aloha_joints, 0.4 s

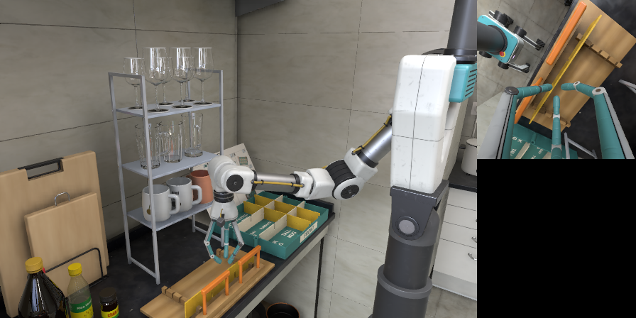R joints 32 -4 -58 81 25 -103 55, 485 116 116, -1 -1 -100, 100 9 -1, 22, tips 0 -17 199, 15 9 199, -15 9 199. Torso joints 547. Base. Camera -143 823 746, 60 -74 -31, -77 -63 1
[0.562, -0.075, -1.010, 1.419, 0.441, -1.791, 0.955, 0.13, 0.000, -0.017, 0.199, 0.015, 0.009, 0.199, -0.015, 0.009, 0.199, 0.547, 0.000, 0.000, 0.000]

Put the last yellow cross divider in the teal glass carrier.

[0.547, -0.098, -1.023, 1.368, 0.415, -1.739, 0.989, 0.13, 0.000, -0.017, 0.199, 0.015, 0.009, 0.199, -0.015, 0.009, 0.199, 0.547, 0.000, 0.000, 0.000]
